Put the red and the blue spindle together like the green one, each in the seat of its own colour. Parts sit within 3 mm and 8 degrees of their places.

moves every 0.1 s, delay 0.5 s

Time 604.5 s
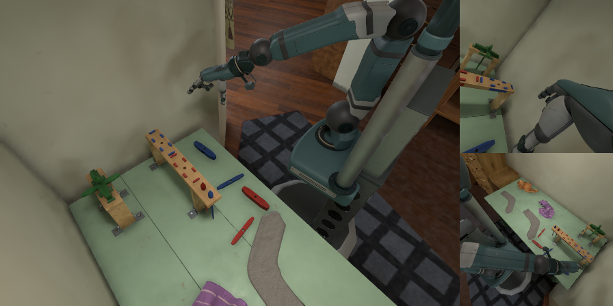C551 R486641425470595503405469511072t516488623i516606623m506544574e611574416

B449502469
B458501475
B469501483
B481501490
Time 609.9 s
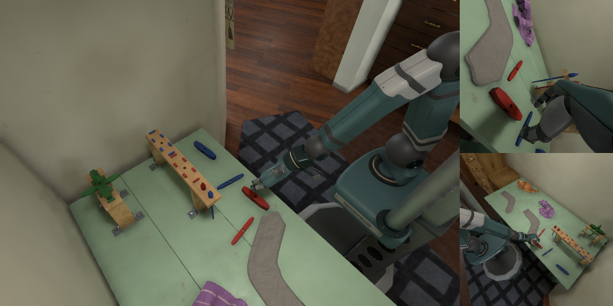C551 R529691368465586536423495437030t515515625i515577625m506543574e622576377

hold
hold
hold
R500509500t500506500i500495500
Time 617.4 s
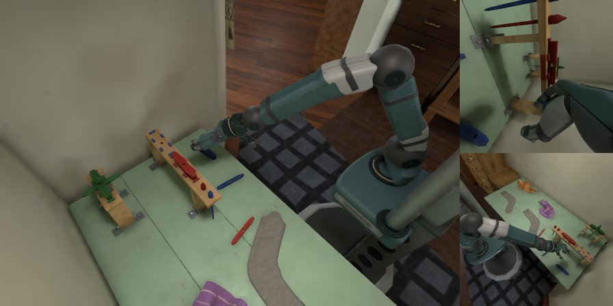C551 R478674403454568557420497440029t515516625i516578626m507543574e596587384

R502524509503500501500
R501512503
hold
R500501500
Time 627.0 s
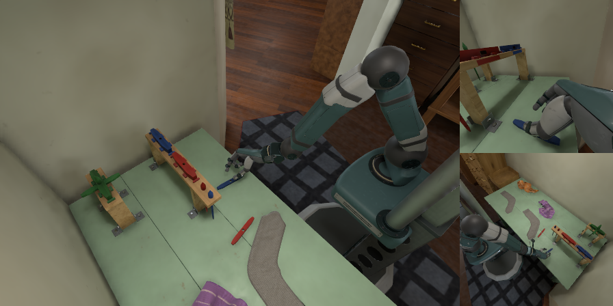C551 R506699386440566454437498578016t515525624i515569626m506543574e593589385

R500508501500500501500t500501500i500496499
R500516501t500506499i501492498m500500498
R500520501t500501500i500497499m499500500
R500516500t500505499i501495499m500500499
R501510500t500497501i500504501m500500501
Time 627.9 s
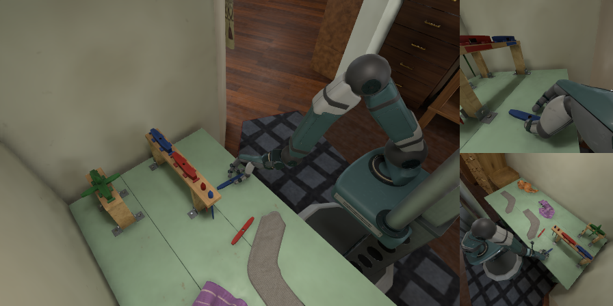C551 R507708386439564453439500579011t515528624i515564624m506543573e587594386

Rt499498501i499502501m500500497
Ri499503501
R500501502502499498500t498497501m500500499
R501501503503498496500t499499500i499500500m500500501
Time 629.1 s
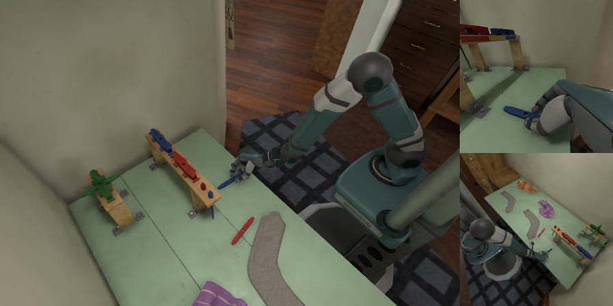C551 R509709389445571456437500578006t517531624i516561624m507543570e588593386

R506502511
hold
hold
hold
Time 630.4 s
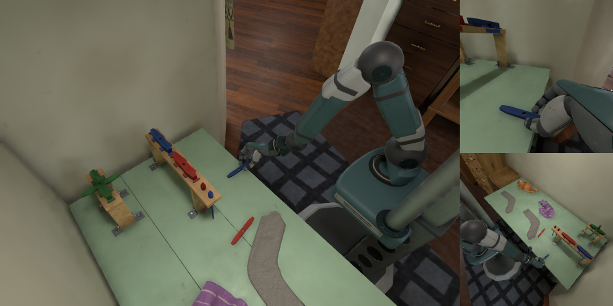C551 R517709402450579464441500581006t517531624i516561624m507543571e595589391

Rt499496501i500505501m500500502
Rt499495501i500506501
Rt499494501m500500502
R501501500t499495500m500500502
R503500502t499495500
R506500504500501500500t498496500
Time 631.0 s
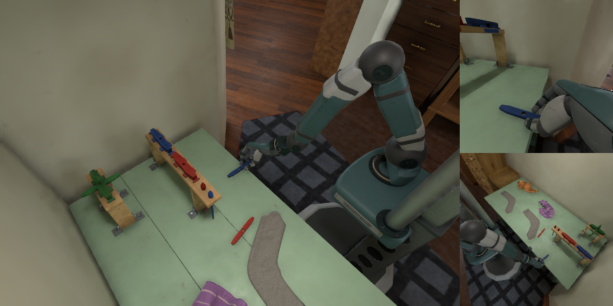C551 R518709402450579464441500581007t516531624i515563625m507543571e595589391

R508501505t499499500
R508502505500502500500t500501500
R507505505t500502500
R505507504
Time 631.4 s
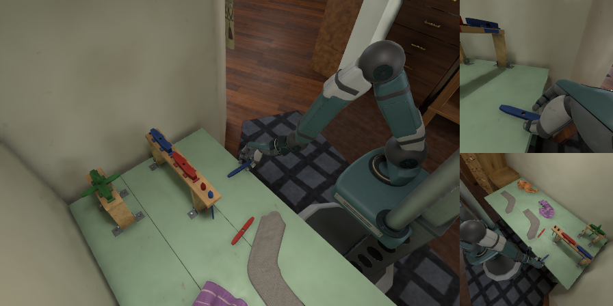C551 R518709402450579464441500581014t516526624i516568626m507543574e595588391

hold
hold
hold
hold
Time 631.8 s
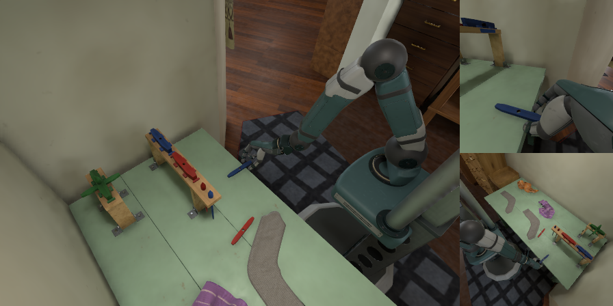C551 R521709404449579465443500582016t515524624i516568626m507543574e596588392

R500501500
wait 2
Rt500505500i500495500
hold
Rt500505500i500494500
Rt500505500i500494500
Rt500504500i500494500
Rt500505500i501494500
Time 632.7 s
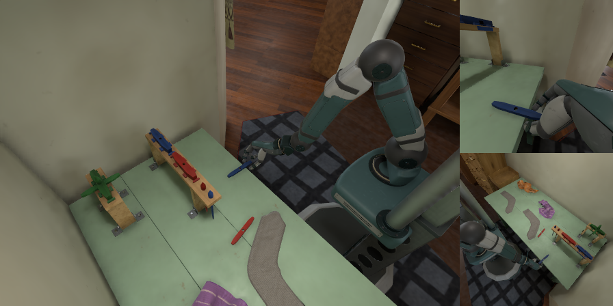C551 R522710405449579465443500582015t515525624i516568626m507543574e595588393

Rt500503499i501496499
Rt501508497i502492497m500500498
Rt501513496i502487495m500500497
Rt501513496m500500497
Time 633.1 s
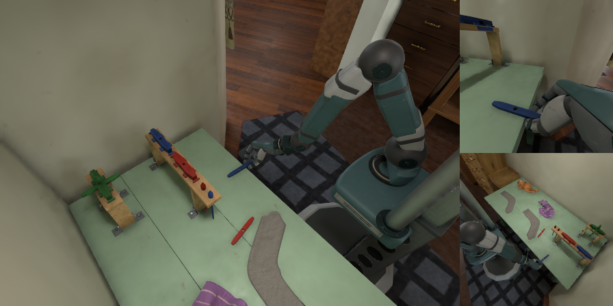C551 R522710405449579465443500582006t515531625i516562626m507543574e595588393

R500498500t501514496i501487495m500500497
R500491500i502487495m500500497
R496484502m500500497
R489479504m500500497
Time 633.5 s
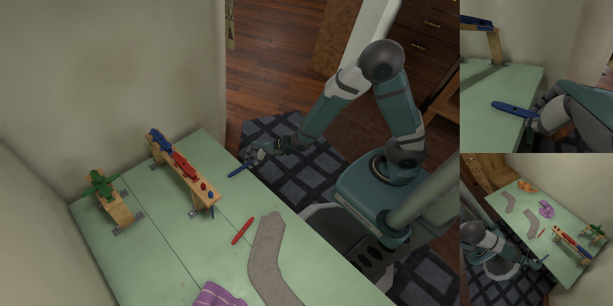C551 R522710405449579465443500582004t515532625i516559626m507543574e595588393

R479475507
R470471510500501501500t502514496m500500497
R464468513
R462467514499501501500m500500497
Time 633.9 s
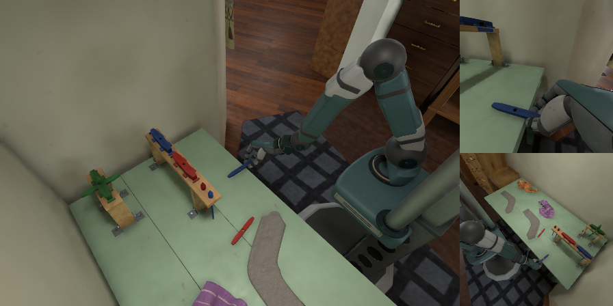C551 R522708405449579465443500582003t515533624i516558625m507544570e597587392

R463467514
R463467515500501501500
R462467516500501501500m500501498
R462467516
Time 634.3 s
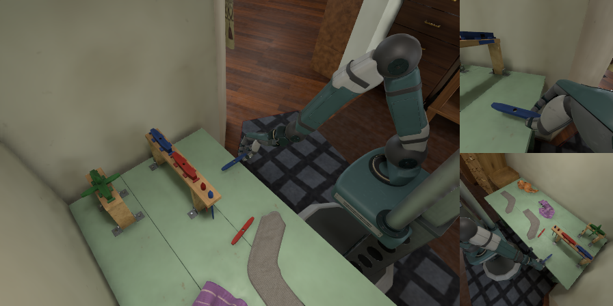C551 R514698408449579465444500583003t515533624i516558625m507544567e602584391

R462468514499501501500
R461468513
R462474508
R465482502500499501500
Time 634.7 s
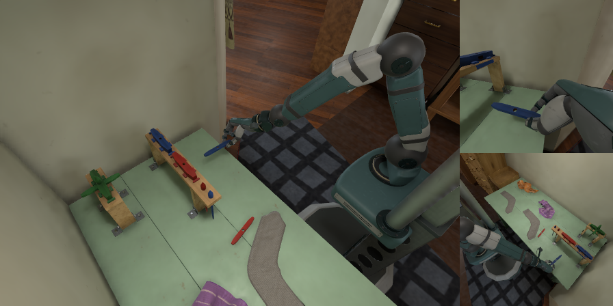C551 R498684413448578466445500583003t515533624i516558625m507544564e603583391

R472491496500498501500
R480499492500498501500
R488502492500498501500
hold
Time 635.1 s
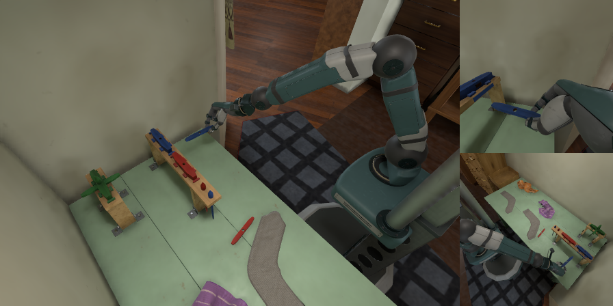C551 R482670419447577466446500584004t515533624i516558625m507545562e600586392

hold
R501502500
hold
hold
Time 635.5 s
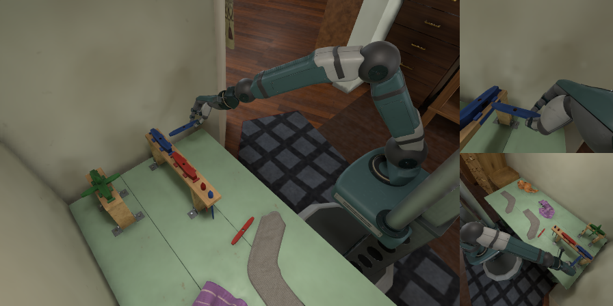C551 R470665418447577464444500583004t515533624i516558625m507545562e593590393

hold
R499501499499500499500
R497501498499500498500
R496502497499500498500
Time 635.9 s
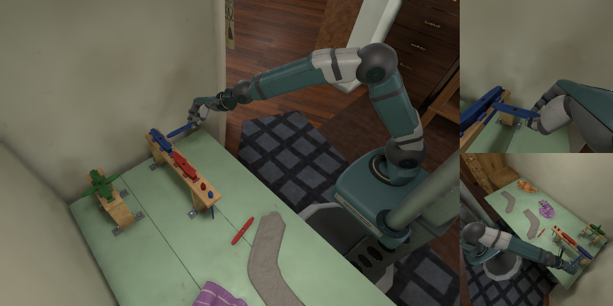C551 R469665417447577464443500582004t515533624i516558625m507545562e592591393

R495502496499500499500
R495502496
R495501497
R496500498
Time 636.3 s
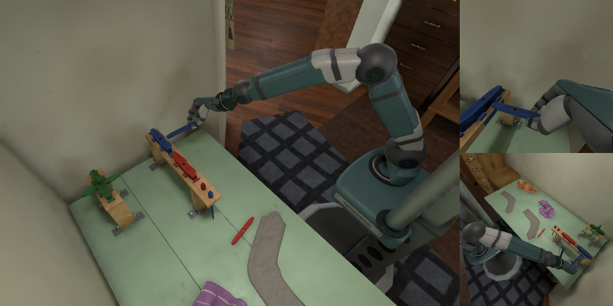C551 R469666417448577464444501583004t515533624i516558625m507545562e592591393

R497500498500500500500
R498501498
hold
hold
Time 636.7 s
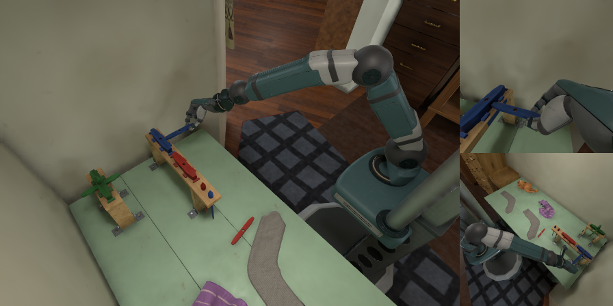C551 R467666415449577462443503582004t515533624i516558625m507545562e590592393

Rt503514496i502488496
hold
hold
R497501498500500501500
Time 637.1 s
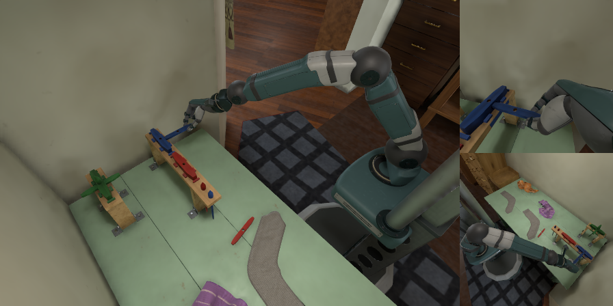C551 R465666415449577462443503582004t515533624i516558625m507545562e590593392

R494502495500499501500
R489502493
R486501492500498500500
R485500490500498500500
R484501488500498500500
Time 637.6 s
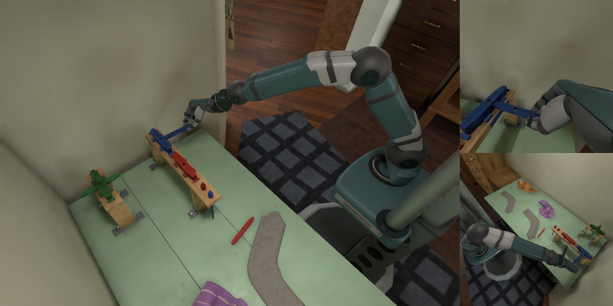C551 R465666415449577462443503582003t516533624i516559626m507545562e590593392

R484501488499498500500
R484502489
R486500490499499500500
R489500491
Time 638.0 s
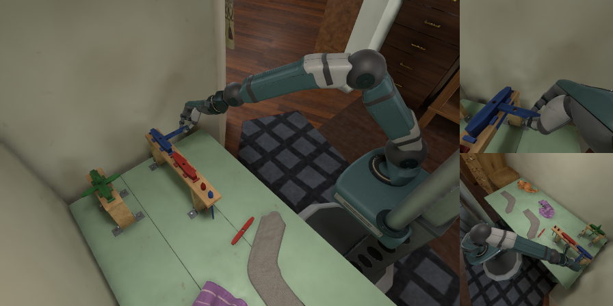C551 R461666412449577461442502581003t516533624i516559626m507545562e587595392

R494501495500499500500
hold
hold
hold
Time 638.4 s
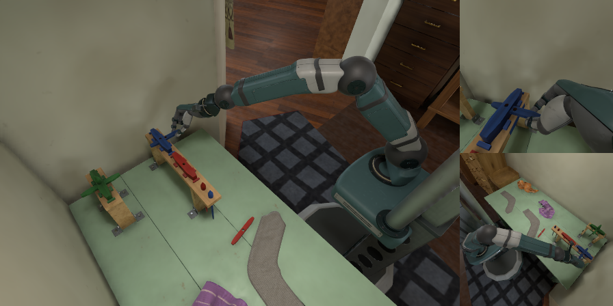C551 R455666407451577459439503579003t516533624i516559626m507545562e582599391

hold
R500500500t501507498i501493498
R500499500t500501500i500499500
Rt500498500i500502500
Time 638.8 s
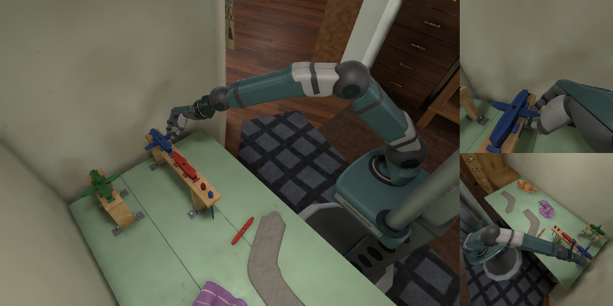C551 R452666405452577458438504579003t516533624i516559626m507545562e580601390

Rt500496500i500504500
Rt500492499i499509499m500500502
Rm500499507
Rt500496500i499505500m499500507
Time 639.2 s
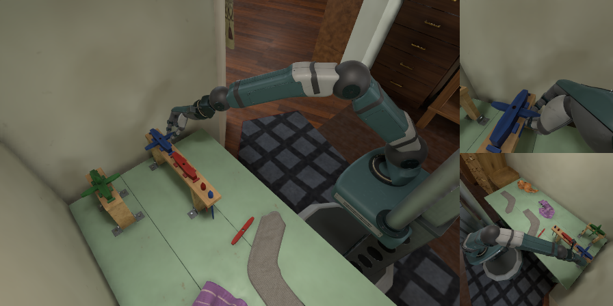C551 R452666405451577458438504579004t516533624i516559626m507545562e580601390

Rm499500506
R500500500i500501500m500500502
R501491500m500500502
R503482498m500500502
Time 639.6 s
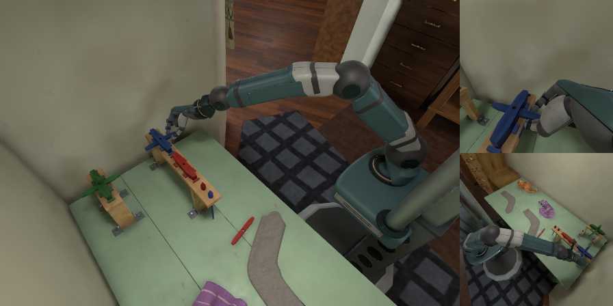C551 R452666405451577458438504579013t516527624i516565625m507545563e580601390

R511479490499500501500m500500502
R520483479498499501500m500500502
R531490468498498502500m500500502
R538498461498497503500m500500502
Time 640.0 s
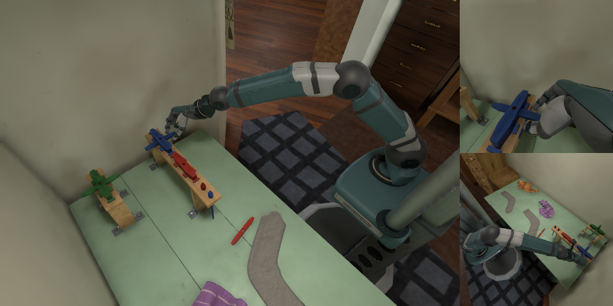C551 R452666405452577458438504579017t516525624i515569625m506544570e580601390

R540506459498496503500
R540512458498495502500
R539518458498495502500
R539521458498495502500
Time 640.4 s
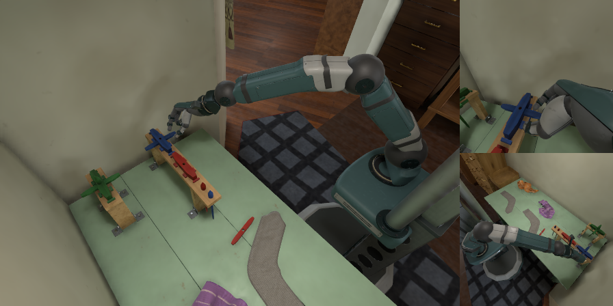C551 R457657399451575457438504578017t516525624i515570625m506544572e586595388

R538523459498494502500
R537526459498494502500
R536528460498494502500
R535531461498493502500
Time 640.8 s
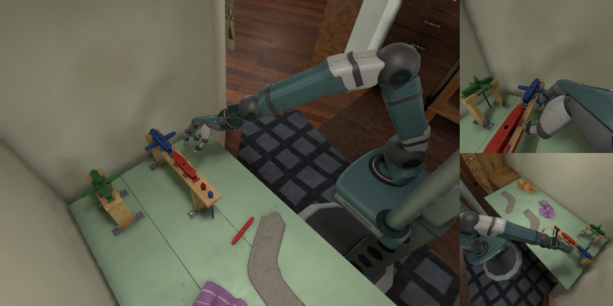C551 R474660383450572452433503574017t516525624i515570625m506544574e598585383

R534532462498493502500
R533534463499493502500
R533537464499492502500
R532539466499492502500
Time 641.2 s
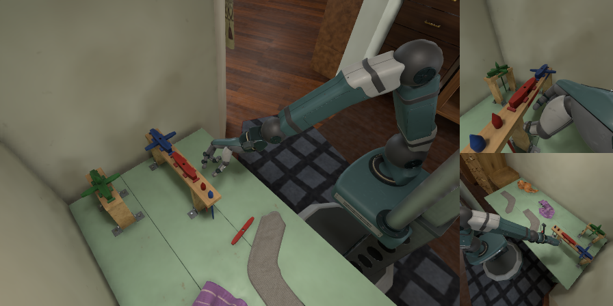C551 R489669367451569446427503569017t516525624i515570625m506544574e606581379

R529539469499493502500
R525538472499494501500
R517532480499495500500
R510523488
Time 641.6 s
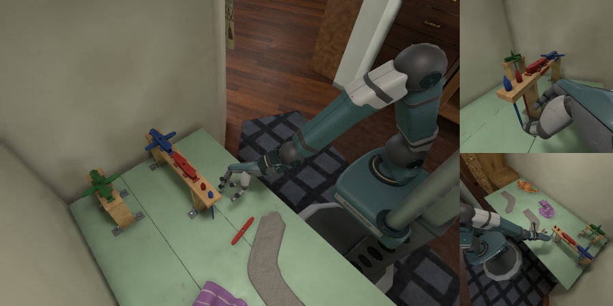C551 R503682352455566440421501561017t516525624i515570625m506544574e606581375

R505513495
R502505497500499501500
hold
R500501500500500500500
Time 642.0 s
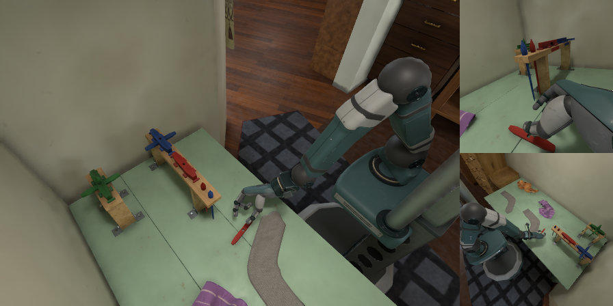C551 R515698340459565435416500553017t516525624i515570625m506544574e598586369

hold
hold
hold
R500509500t500502500i500498500
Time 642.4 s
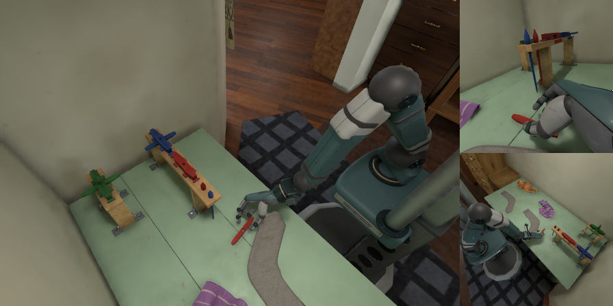C551 R516702338460564435415499552017t516525624i515570625m506544574e594589367

R500516500t500507499i500494499m500500499
R500519500t500502500i500498500m500500501
R500516500t500507499i500494499m500500499
R500510500t500498500i500501500m500500501
hold
Rt499496501
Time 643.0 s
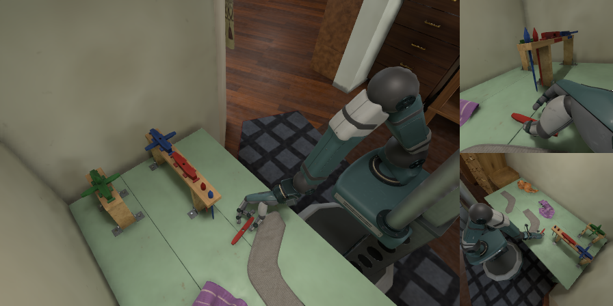C551 R516704338460564435415500552016t516526624i515569625m506544574e593590367

Rt499497501
Rt499503501i500497501
Rt499505500
Rt499505500i500496500
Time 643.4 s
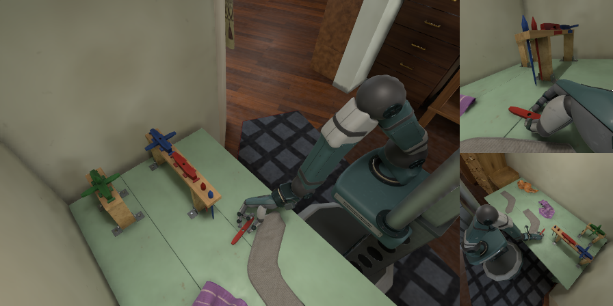C551 R516709338460564435415500552009t516530624i516565625m506544574e588594365

Rt499506500i500494500
Rt499505500i500494500
Rt499505500i500494500
Rt499503499i500497499m500500499
Rm500500498
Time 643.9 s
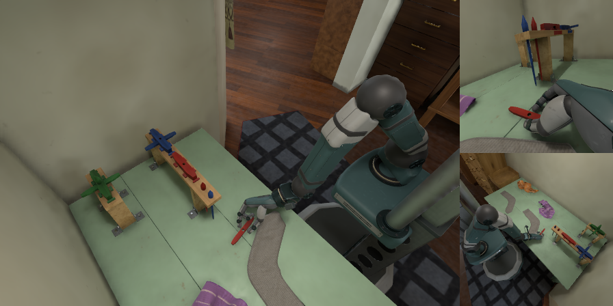C551 R516709338460564435415500552010t516529625i516565626m506544574e588594365

R500502502
R500502510500502500500m500500498
R499502519501504499500
R499502526501505499500
